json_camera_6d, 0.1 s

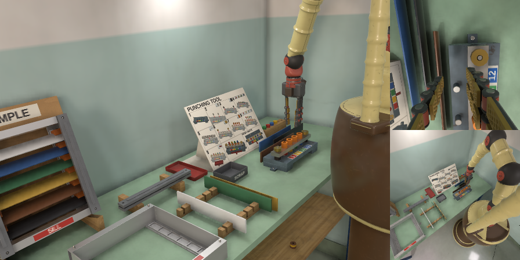R 448 -41 1618, 7 94 32, 73 17 -66, 36. Base. Camera 1483, -7 -94 -33
{"arm": {"position": [0.448, -0.041, 1.618], "rotation": [0.681, -0.280, 0.676, 0.729, 0.171, -0.663], "gripper": 0.036}, "base": [0.000, 0.000, 0.000]}

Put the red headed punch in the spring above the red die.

{"arm": {"position": [0.429, -0.057, 1.671], "rotation": [0.682, -0.279, 0.676, 0.729, 0.173, -0.663], "gripper": 0.036}, "base": [0.000, 0.000, 0.000]}
